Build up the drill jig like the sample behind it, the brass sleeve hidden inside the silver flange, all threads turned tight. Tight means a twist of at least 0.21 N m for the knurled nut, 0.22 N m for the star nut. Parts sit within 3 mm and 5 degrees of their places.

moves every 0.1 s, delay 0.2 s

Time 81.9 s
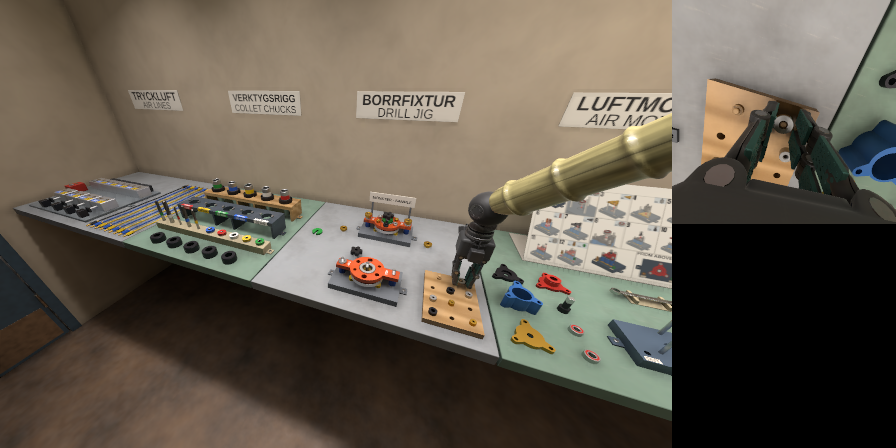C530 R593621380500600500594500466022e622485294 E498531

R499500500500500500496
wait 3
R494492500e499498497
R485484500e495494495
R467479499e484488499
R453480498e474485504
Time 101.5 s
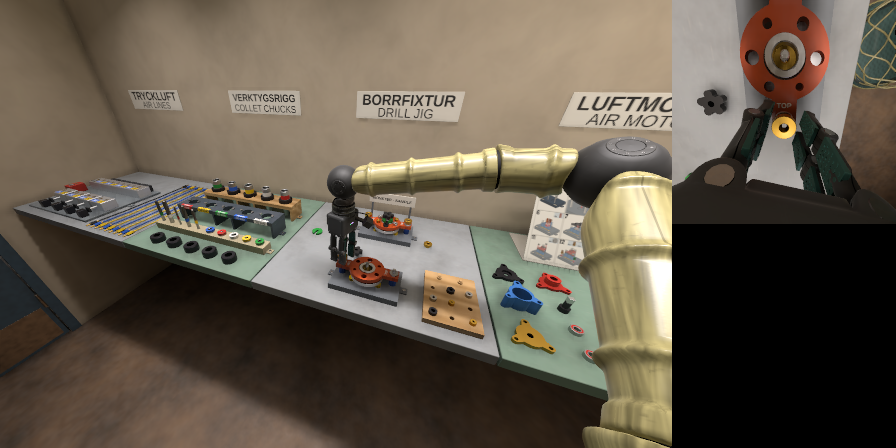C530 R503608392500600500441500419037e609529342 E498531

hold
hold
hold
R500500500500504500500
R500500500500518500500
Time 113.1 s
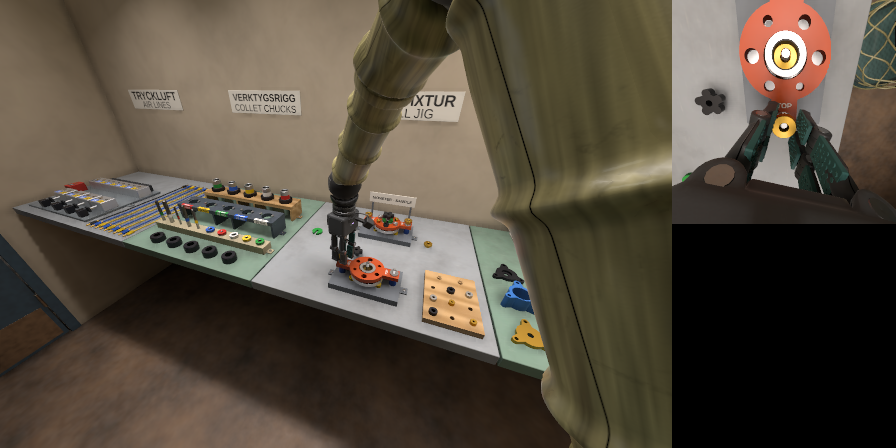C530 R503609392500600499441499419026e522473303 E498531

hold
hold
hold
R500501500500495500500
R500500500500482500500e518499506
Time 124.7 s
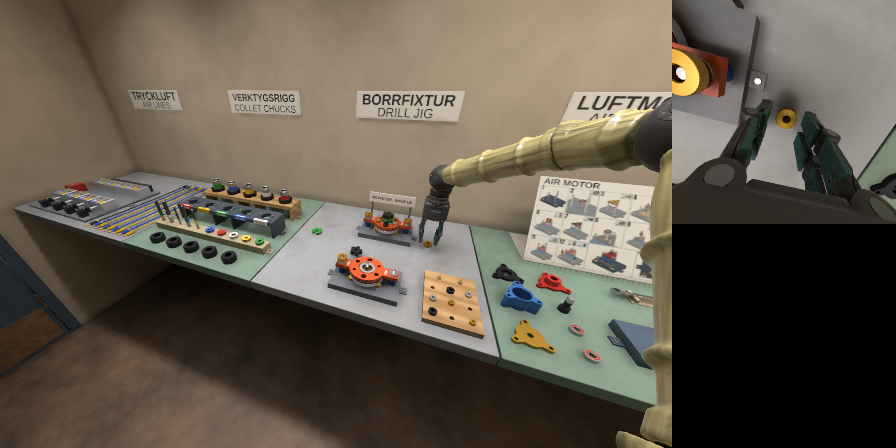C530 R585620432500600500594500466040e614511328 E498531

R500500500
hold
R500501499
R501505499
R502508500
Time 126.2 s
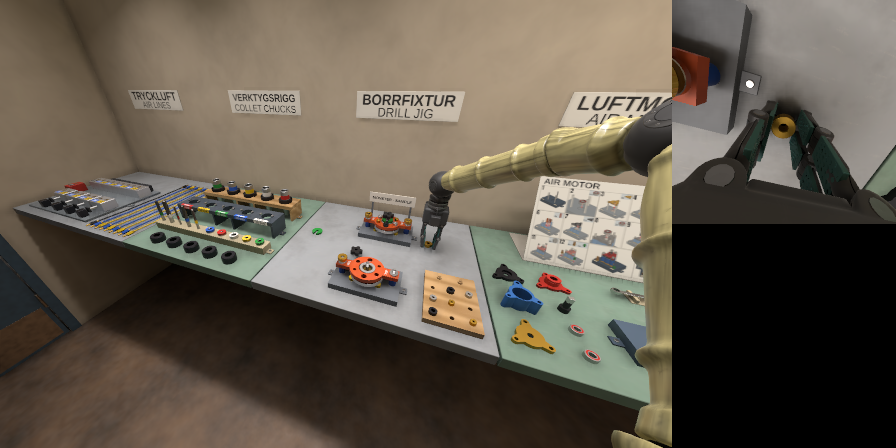C530 R586625433500600500594500466027e614513329 E498531

R500500500500500500493
R499499500500500500504
hold
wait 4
R496492495500495500500
R492485490500488500500e508494490
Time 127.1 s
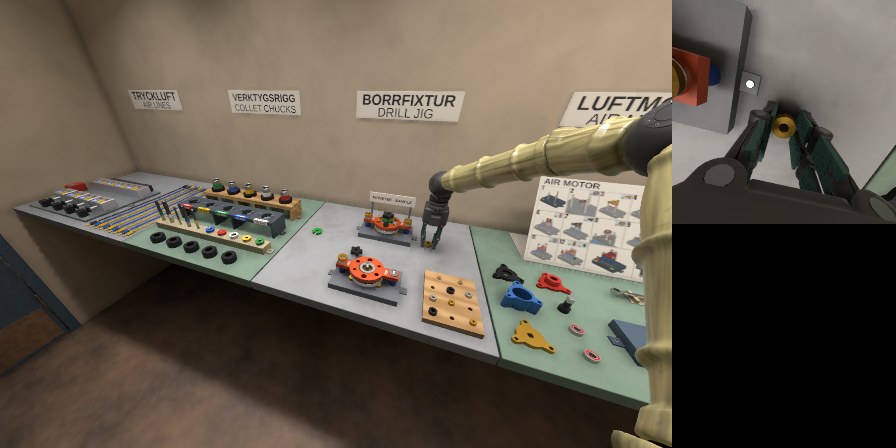C530 R586625433500600500594500466027e614513330 E498531

R487483484500475500500e514495487
R483487480500463500500e516497486
R481490479500457500500e517499487
R482491480500456500500e517503489
R484492481499456501500e517506491
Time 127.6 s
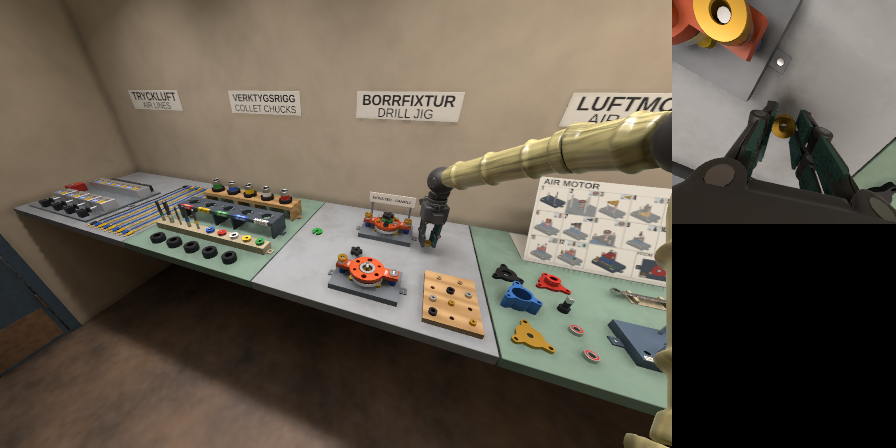C530 R581620427500600500600500500027e619511325 E498531

R485494482499456501500e516507492
R485494483500456500500e515507493
R485493483500456500500e513507494
R486493484499456500500e512507494
R486494484499457500500e512508495
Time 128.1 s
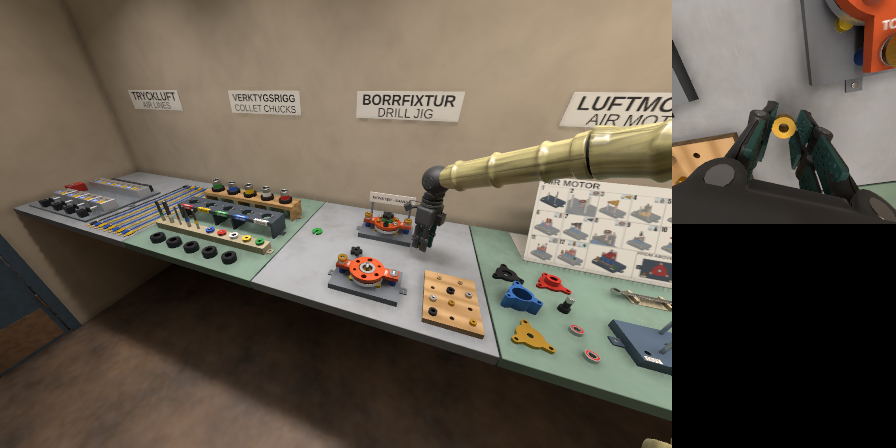C530 R573616416500600501568500574027e627513319 E498531

R487494485500457501500e512509495
R487494484500456501500e511508496
R487494484500456500500e510508497
R486494485499456500500e508508498
R486495485499456500500e508509498
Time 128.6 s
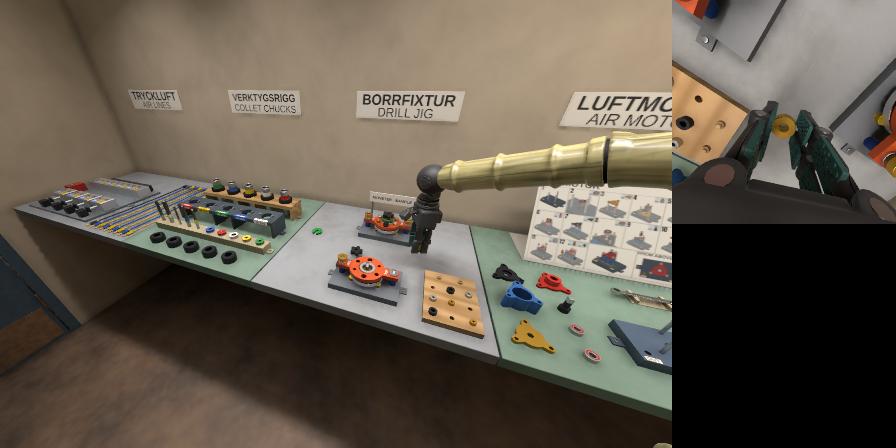C530 R566612408500600500493500600027e634517316 E498531

R487494485500456500500e508509498
R487493484500456500500
R486493484499456501500
R485494484499456501500e506507499
R486494484500456500500e505508500
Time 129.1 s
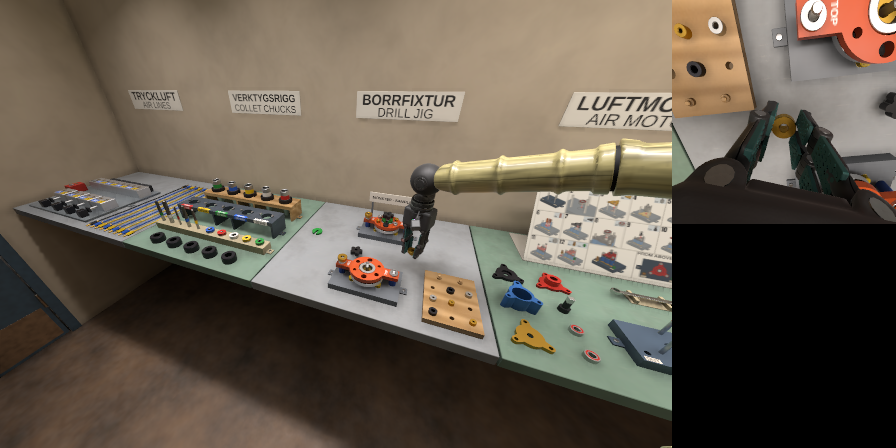C530 R559609400500600500422500562027e638521315 E498531

R486494484500456500500e505507500
R485493482499457500500e504506500
R484492482499457500500e503505500
R483493481500456500500
R481493479500456501500
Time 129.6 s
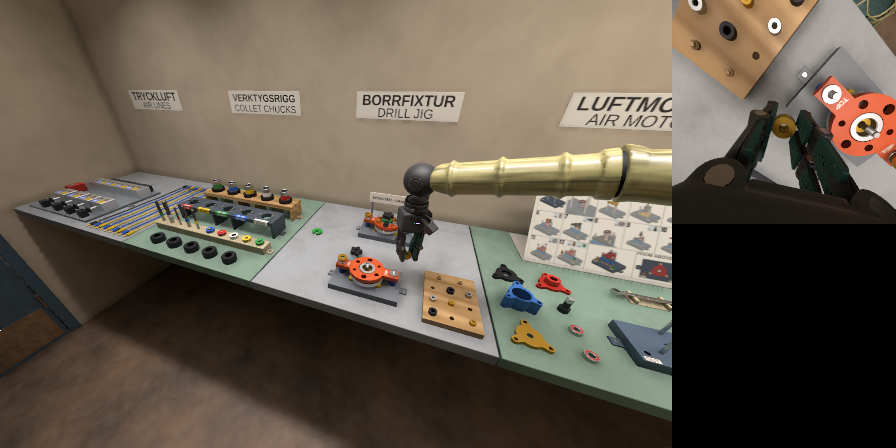C530 R551606391500600500401500486027e641524315 E498531

R480494477499458501500e501504502
R484498481499469500500e500506504
R489503487500482500500e502512505
R494504492500492500500e503512504
R498502497e502506502
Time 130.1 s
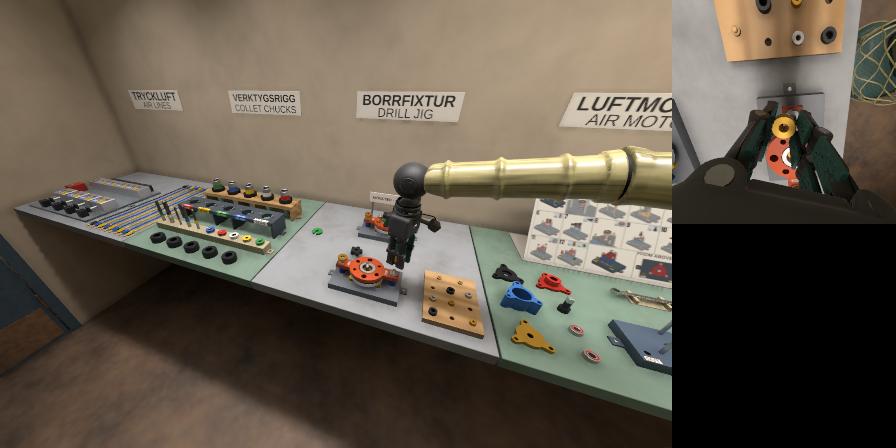C530 R542603380500600500437501422027e641526315 E498531

Re500501501
R499499500499500500500
hold
R500500500
hold
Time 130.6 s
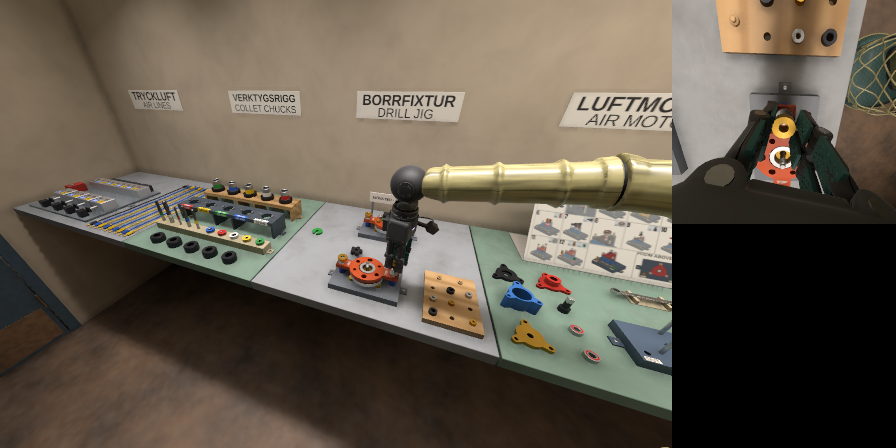C530 R541604378500600500443500418027e642529317 E498531

hold
R499503500
R499507499
R499510499
R499509500
hold
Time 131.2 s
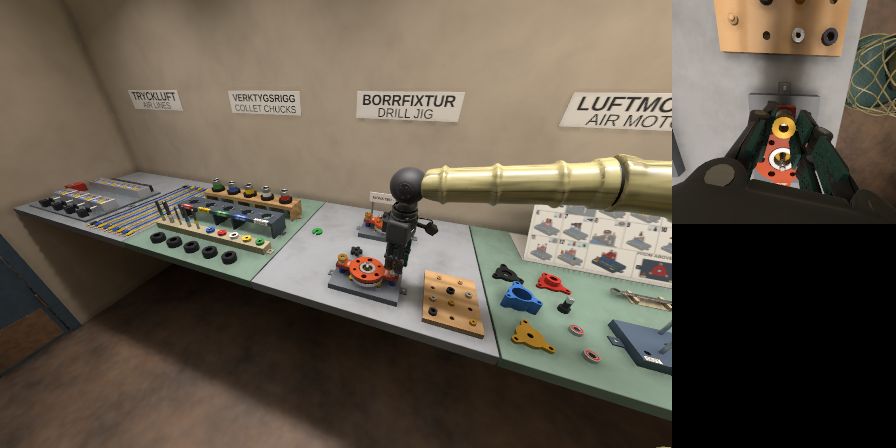C530 R541606378500600499443500418027e642530317 E498531

hold
R500502500501514500500
R500502500501530500500
R500502500500542500500e497492498
R500502501500549500500
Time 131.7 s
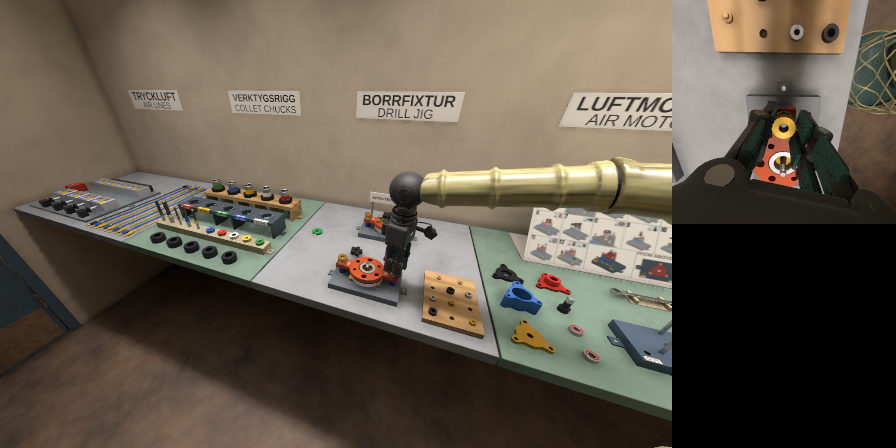C530 R540608378500600500437500422027e642529317 E498531

R500502501500553499500e494488498
R500502501500554499500
R500502501500555499500e494486497
R500502501500555499500
R501502501500555499500
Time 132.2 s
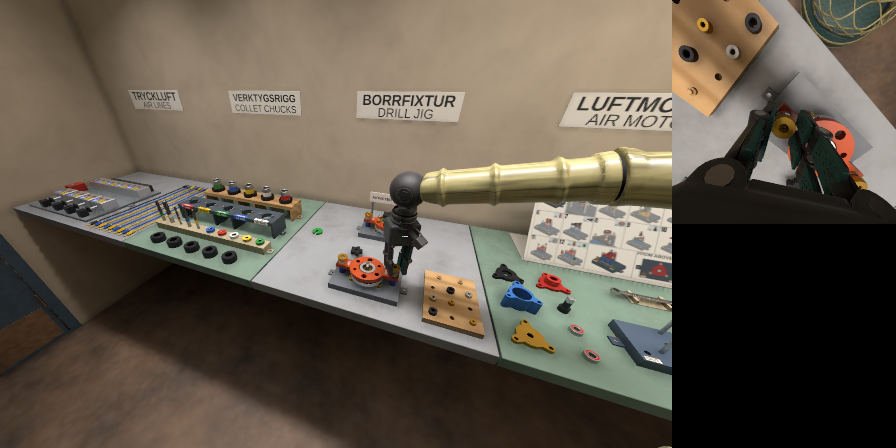C530 R540608378500600500400500499027e639523316 E498531

R501502501500555499500e492483496
R501502501500555499500
R501502501500555499500e490482496
R501502501500555499500
R501502500500555499500e487480495
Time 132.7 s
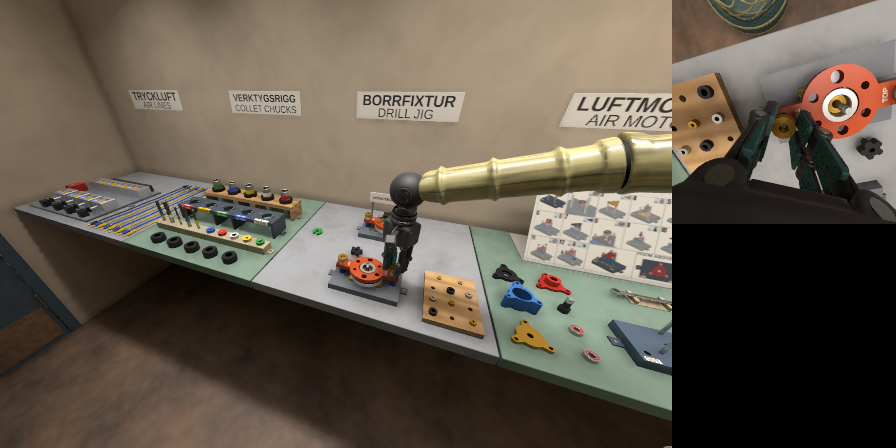C530 R540608378499600500446500584027e635514314 E498531

R501502500500555499500
R501502500500556499500e483477494
R501502500500557499500
R501502500500557499500e478475494
R501501499500557499500
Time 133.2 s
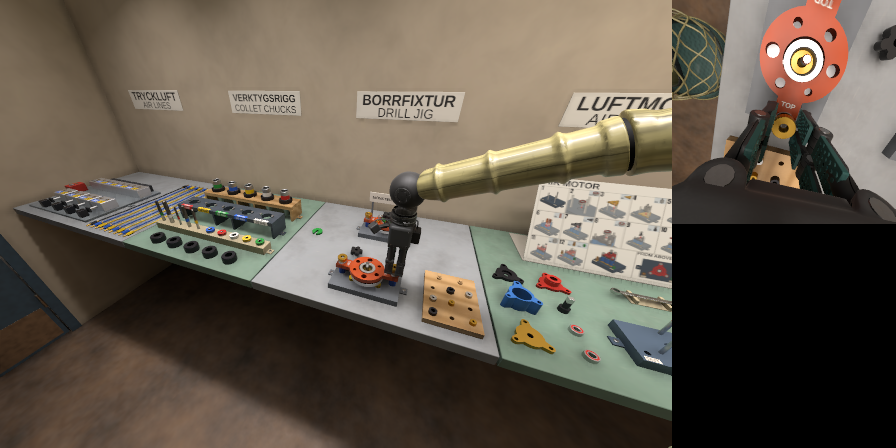C530 R540608378499600500543500590027e628503311 E498531

R501501499499558499500e473472493
R501501499499559499500
R501501499500560499500e464470492
R500501499500561499500
R500501499500560499500e457471491
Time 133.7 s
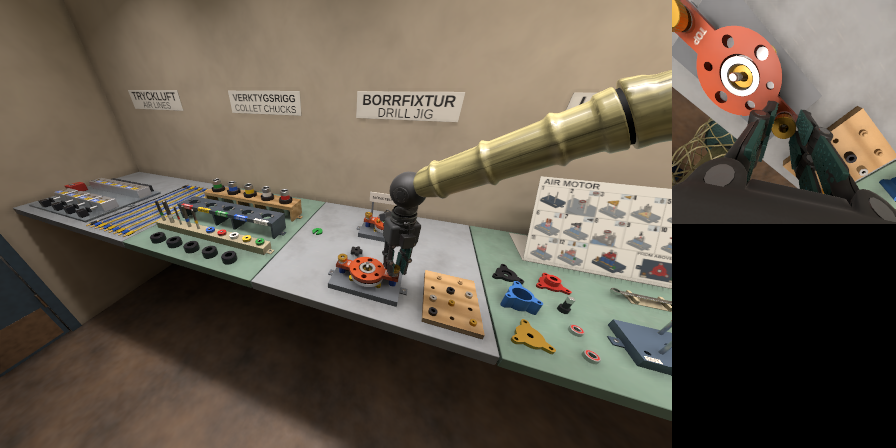C530 R540608378499600500600501507027e614489307 E498531

R500501499499560499500
R500501499500560499500e450474492
R500501499500560499500
R499501500500560499500e444478492
R499501500499560499500
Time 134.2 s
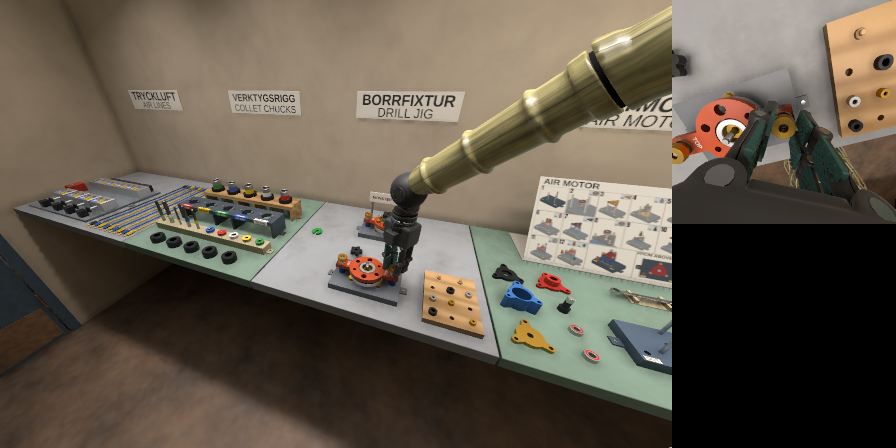C530 R540608378499600500550501414027e592474302 E498531

R499501500500554499500e447486494
R499501500500545499500
R500500501500530499500
R500500501500514499500
hold
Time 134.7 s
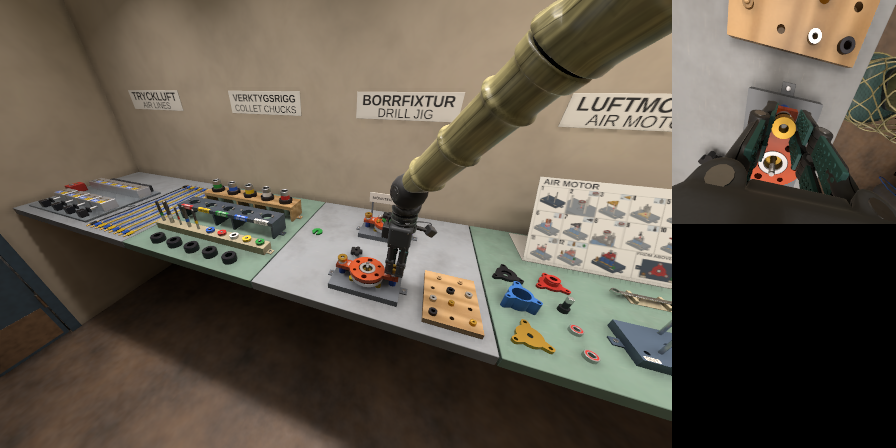C530 R540609378499600500453500411027e566466298 E498531

hold
R500501501500499500510
hold
hold
hold
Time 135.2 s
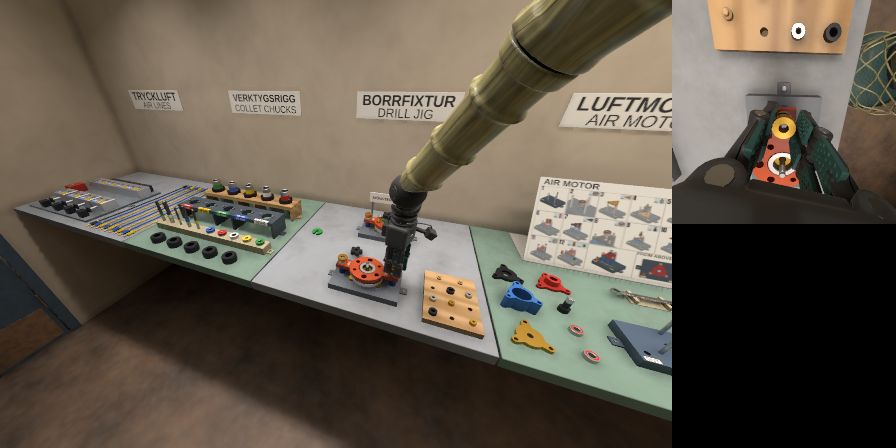C530 R540609378500600500443499418037e562465298 E498531

R499499499501497500500
R499499500500485500500e515502500
R500500500500471500500
R501500500500456500500e543510505
R500500499500445500500
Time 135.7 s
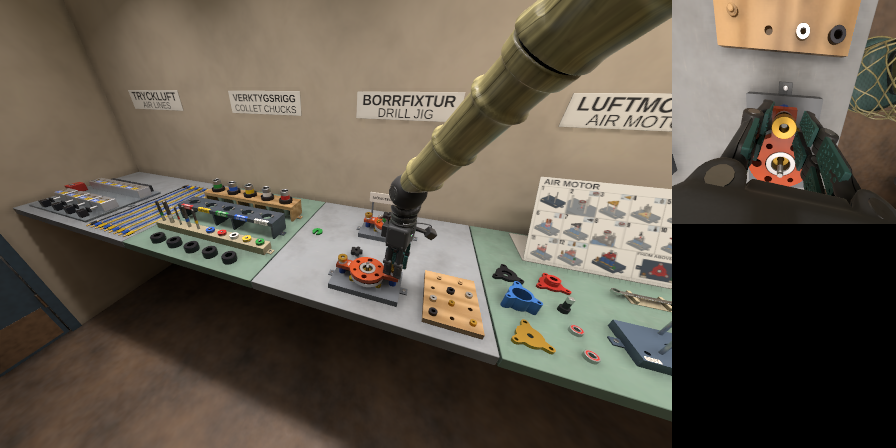C530 R540609378500600500451500413037e565466298 E498531

R500500500500441500500e555518509
R500500500500441500500
R500500500499441501500e552524509
R499500499499441501500e550528510
R499500500500441500500e546529510
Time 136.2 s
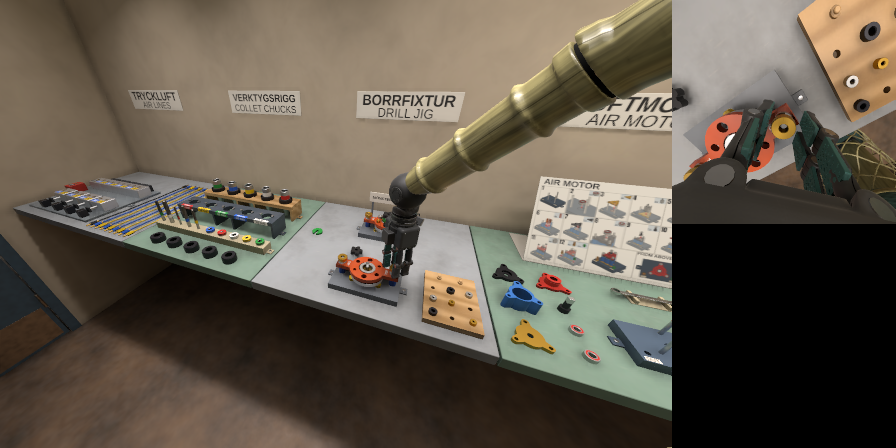C530 R540609378500600500544500410037e590473301 E498531

R500500500500441500500
R499500500500441500500e538530509
R499500500500441501500
R500500500499442501500e531530509
R500500500500443500500
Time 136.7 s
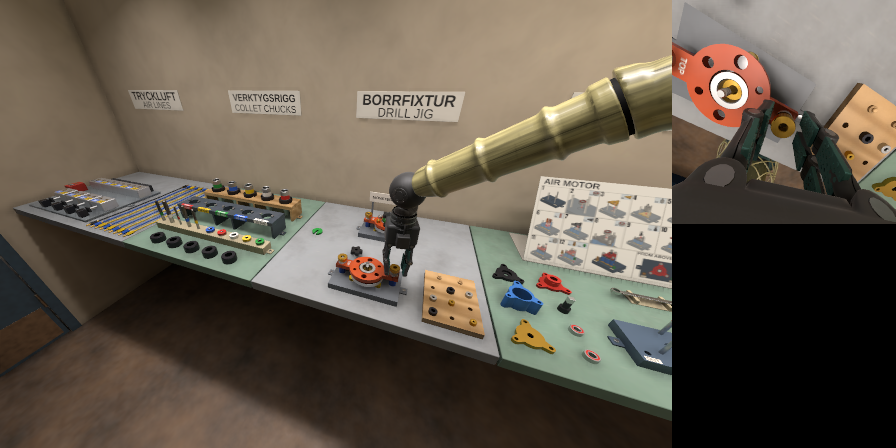C530 R540608378500600500600500499038e613488306 E498531

R499500499500443500500e524527508
R499500499500444500500
R500500500500445500500e519525507
R500500500500445500500
R499500500500446500500e515522505
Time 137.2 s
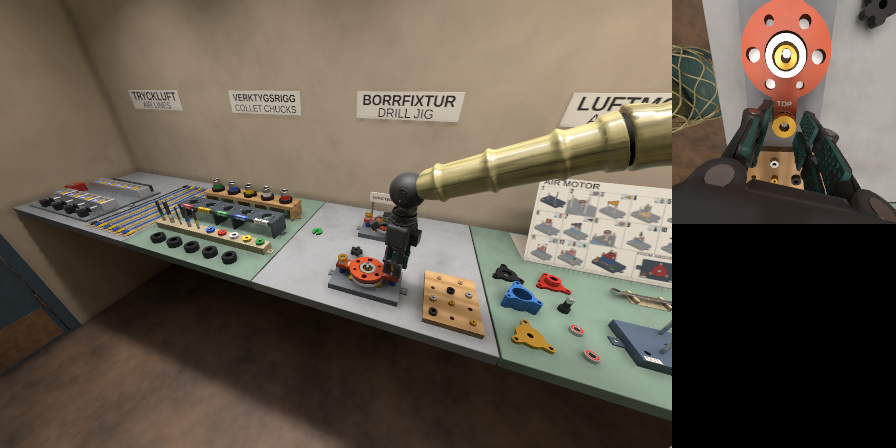C530 R540608378500600500549500587038e627503311 E498531

R499500500500446500500
R500500499499446500500e512520505
R500499500499446500500
R499500500500446501500e510518504
R499500500500446501500
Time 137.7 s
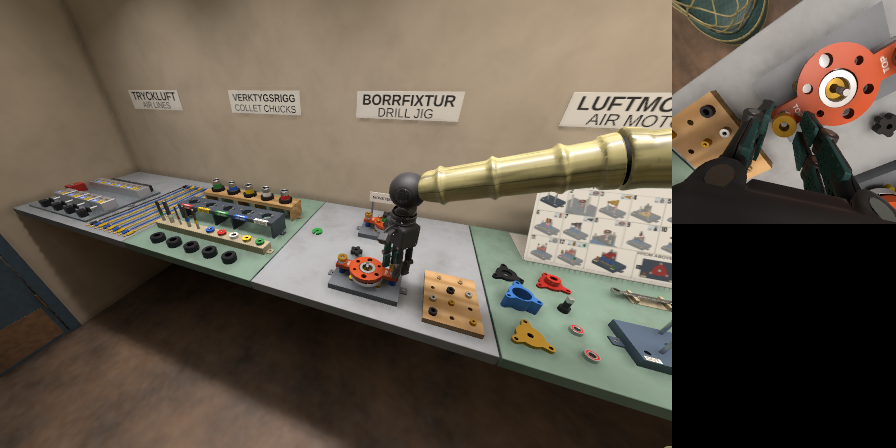C530 R540608378500600500444500583037e636516314 E498531

R500500499500446500500e508517504
R500499500500446500500
R499500500500446500500e507516504
R499500500500447500500
R499500499499448500500e506514503
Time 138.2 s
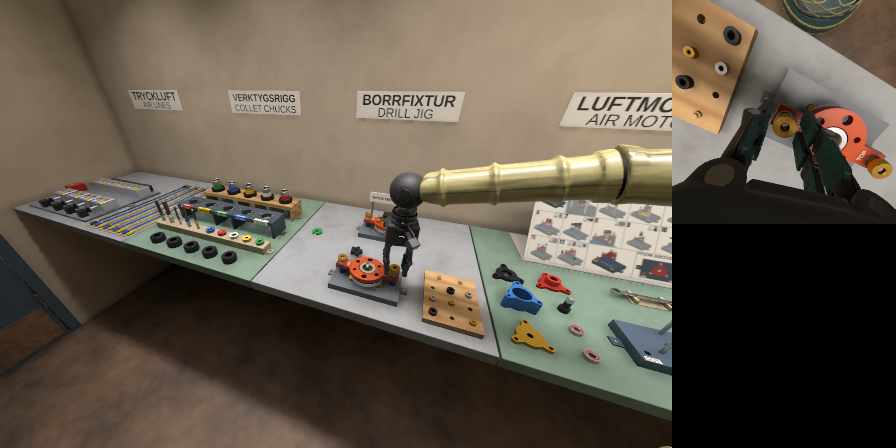C530 R540608378500600500400500507037e639523316 E498531

R500499499499452500500
R500500500500458500500
R500500500500470500500
R499500500500486500500
R499499500500497500485
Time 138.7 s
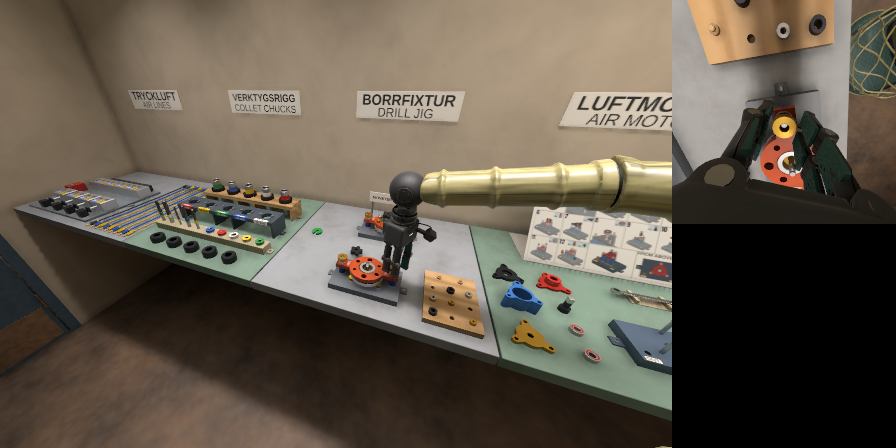C530 R540608378500600500433500425037e641529317 E498531

hold
hold
R500500500
R500500500500508500500e502502500
R500500500500522500493
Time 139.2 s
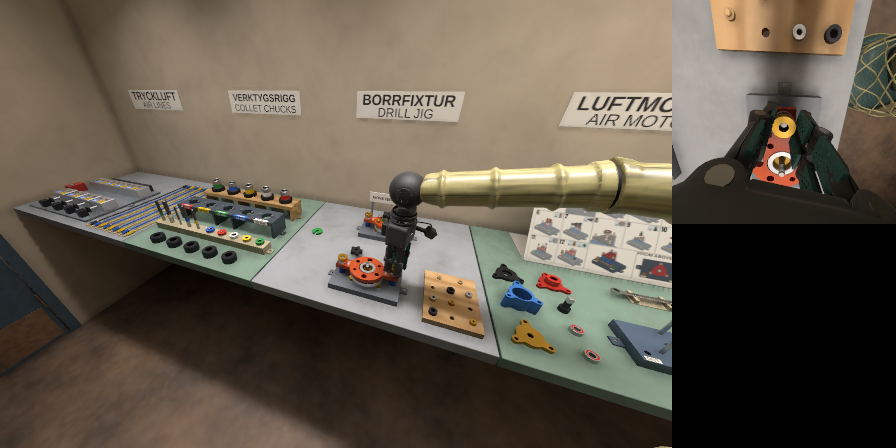C530 R540608378500600500443500418027e642530317 E498531

R500500500500536500504
R500500500500546500500e497490497
R500500500500551500500
R500500500500552500500e495488497
R500500500500553499500
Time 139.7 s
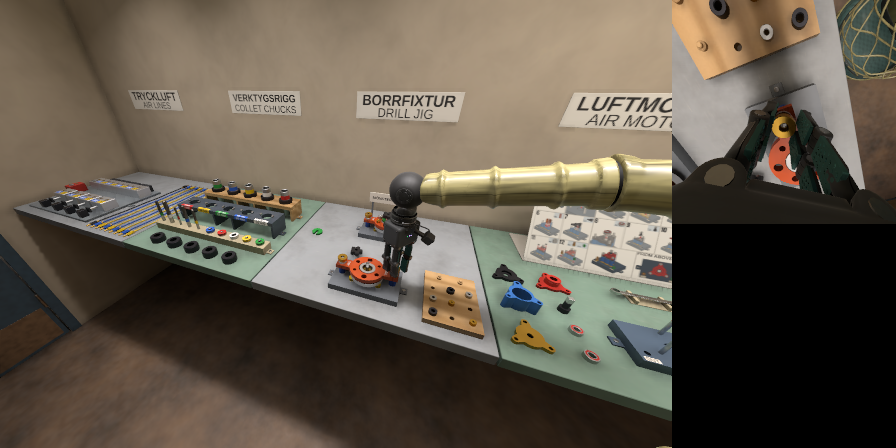C530 R540608378500600500412500453027e641528317 E498531

R500500501500554499500e495486496
R500500501500555499500
R501500501500555499500e492483496
R501500500500554499500
R501500500500554499500e490482496
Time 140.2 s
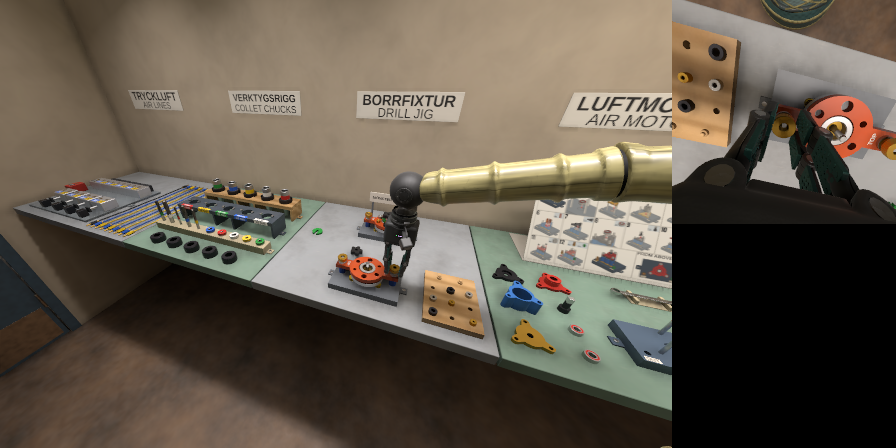C530 R540608378499600500412500548027e638520315 E498531

R501500500500554499500
R501500500500554499500e487481496
R501500500500554499500
R501500500499555499500e484478495
R501500500499556499500
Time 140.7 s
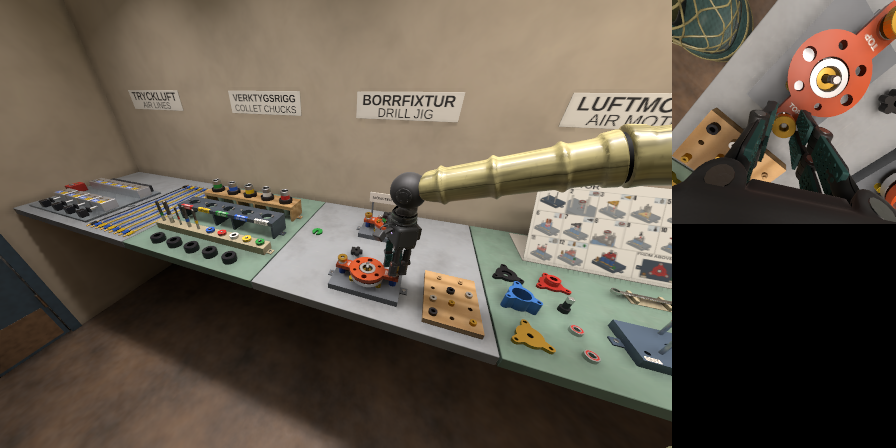C530 R540608378499600500494500600027e633511312 E498531

R501500500499556499500e480475494
R501500500499556499500e478475494
R501500499499557499500e476474493
R501500499500558499500
R501500499500559499500e467470492
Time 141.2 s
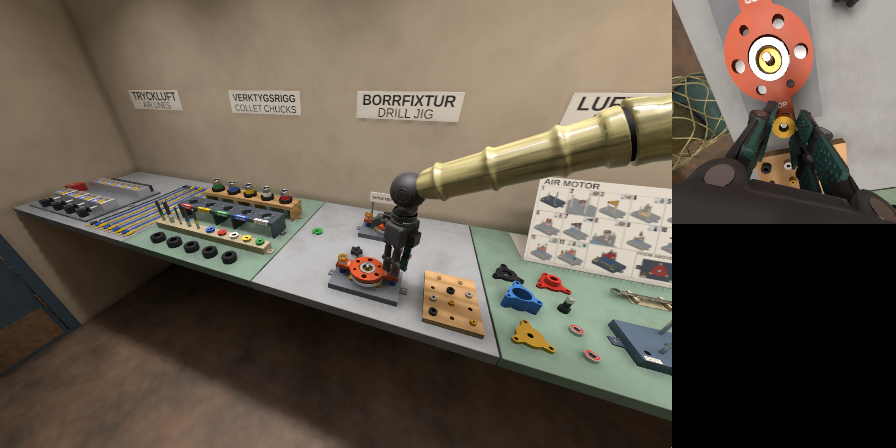C530 R540608378499600500582501557027e623498309 E498531

R500500499499560499500
R500500499499560499500e460470492
R500500499499559499500
R500500499500559499500e453472491
R500500499499560498500
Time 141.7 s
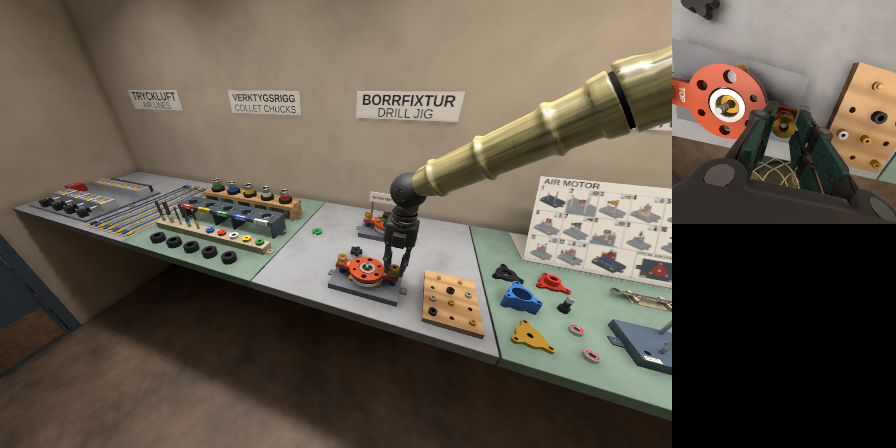C530 R540608378499600500588501452027e606482304 E498531

R500500499499560498500e446476492
R500500500499559498500
R500500500500557499500e446483493
R500499500500550499500
R500499500500539499500e463492495
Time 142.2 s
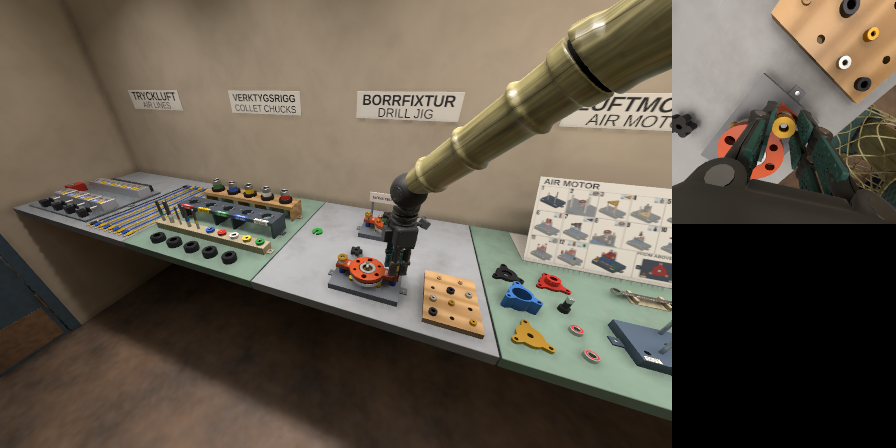C530 R540609378499600500497500400027e580469300 E498531

R500499501500522499500
hold
hold
R500499501500499500510
hold
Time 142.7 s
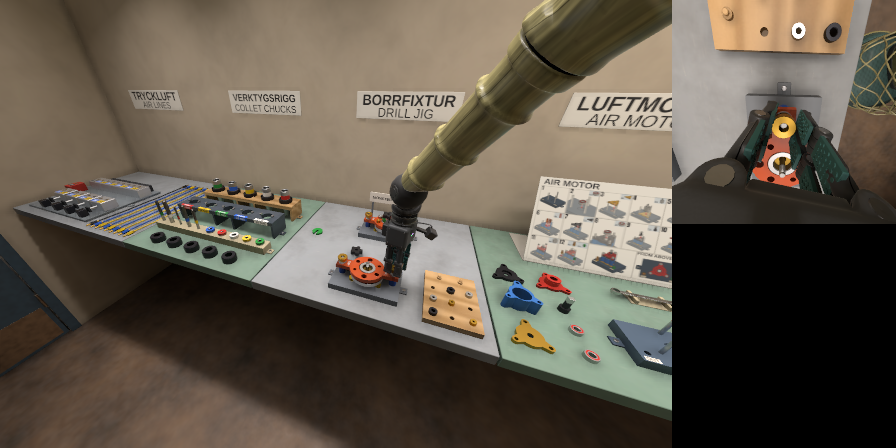C530 R540609378500600500442500418027e565466298 E498531

hold
hold
hold
hold
R499500499500497499500
R499500499500485500500
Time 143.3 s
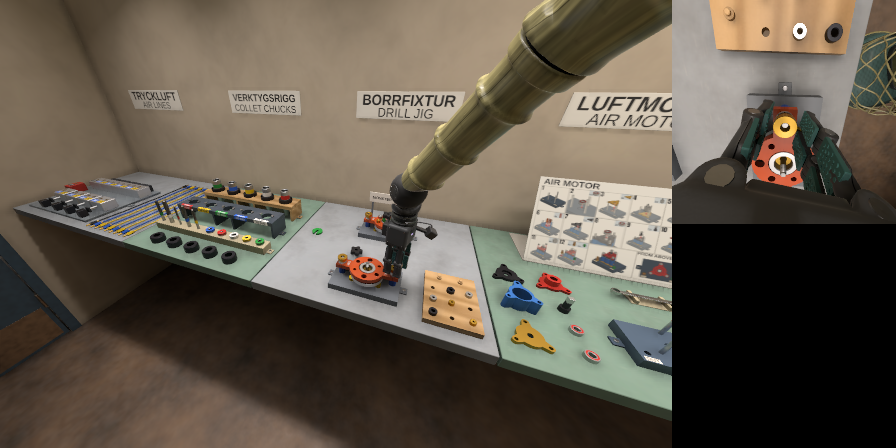C530 R540608378500600500443500418038e565466297 E498531

R499500500500470500500e528506503
R501500500500456500500
R501501500500446501500e550515508
R500500500500442501500e555519509
R500500500500441500500e554523510
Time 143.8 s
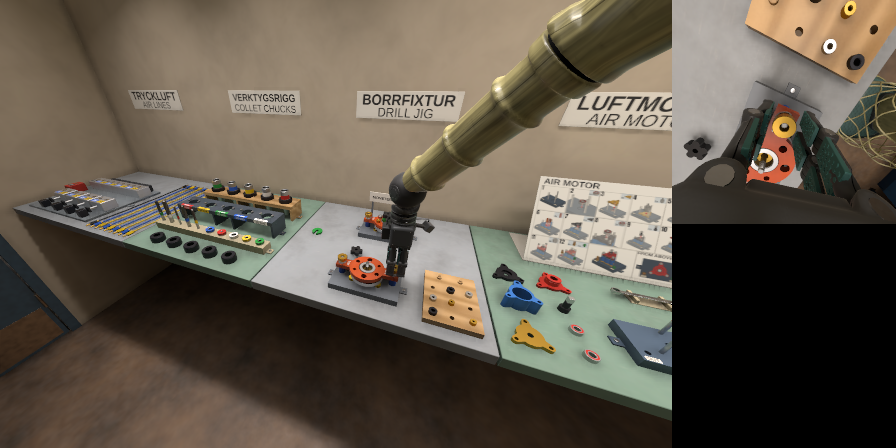C530 R540608378500600500490500400038e575468299 E498531

R500500500500440500500
R499501500500441500500e547528510
R499500500500441501500
R500500499499441501500e541530510
R500500500499441500500e537530510
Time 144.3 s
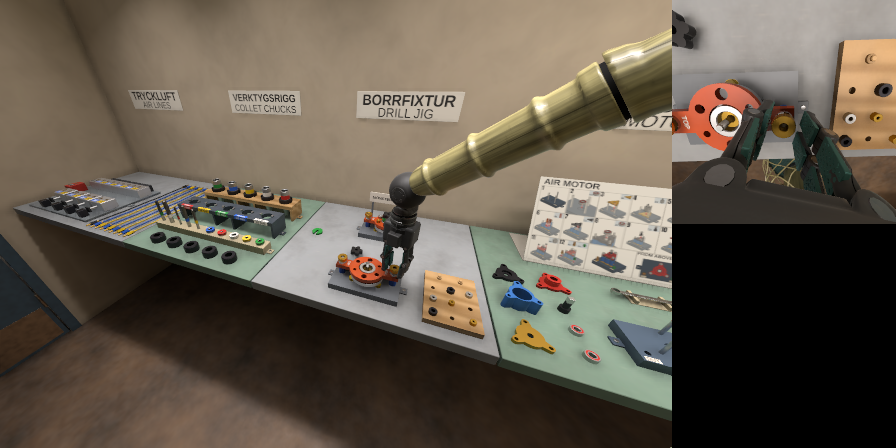C530 R540608378500600500585500447038e602480304 E498531

R499500500500441500500
R499500500500442500500e529529508
R499500499500443501500
R500501500500443501500e523527507
R500500500500443500500e520525507
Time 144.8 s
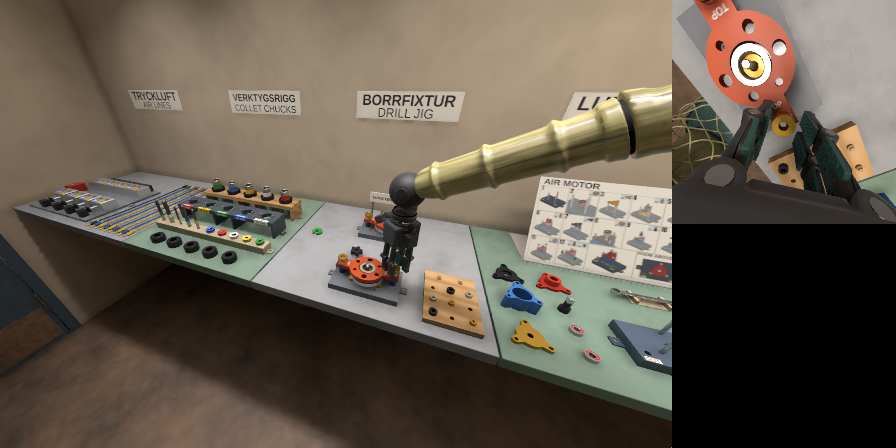C530 R540608378500600500586500551038e621496309 E498531

R499500500500445500500
R499500499500446500500e515522506
R500500499500446500500
R500500500500446500500e513521505
R499500500499446500500
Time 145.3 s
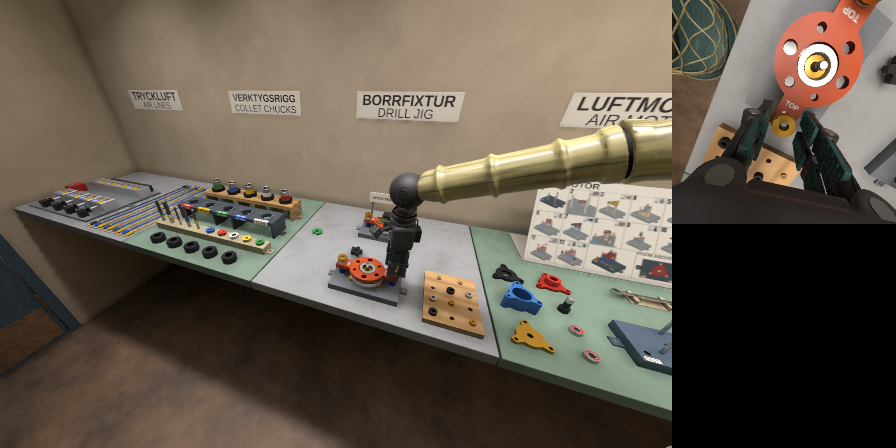C530 R540609378500600500501500600038e632509312 E498531

R499500500499446500500e510519505
R500500500500446501500
R500500500500446501500e510518503
R500500499500446500500
R499501500500446500500e507515504
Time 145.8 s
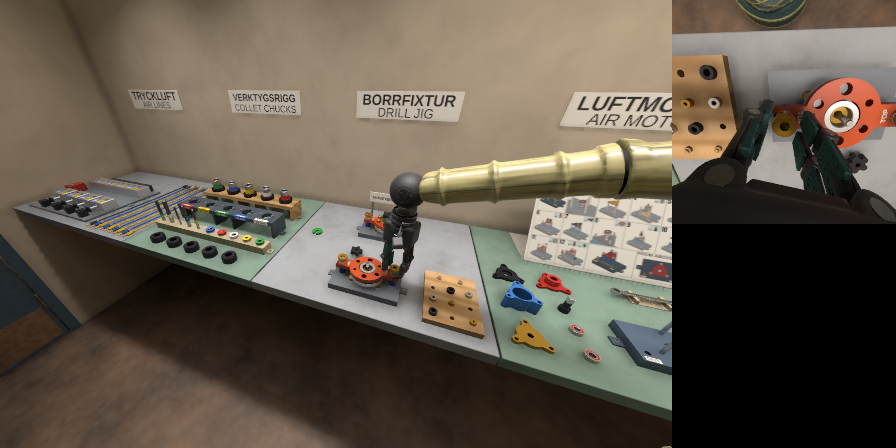C530 R540608378500600500416500554038e637519315 E498531

R499500500500446500500
R500500500500447500500e506515503
R500500500500448500500
R500500499500452500500
R499499500500458501500e504510502
